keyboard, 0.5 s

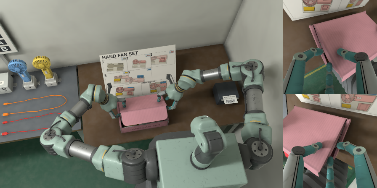R 126 1345 649, -42 91 -7, 90 41 -11, 46, tips 0 -31 147, 26 15 147, -26 17 147. L -118 1345 606, 41 91 7, 82 -41 41, 45, tips 0 31 147, 26 -15 146, -26 -17 147. Base. Camera 2299, 0 89 46, 100 0 0

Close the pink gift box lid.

R> d10 r18 w18 z51 thumb 0 -29 -1 index 22 13 0 middle -30 16 -1 L> x3 thumb 0 -2 0 middle 0 3 -1
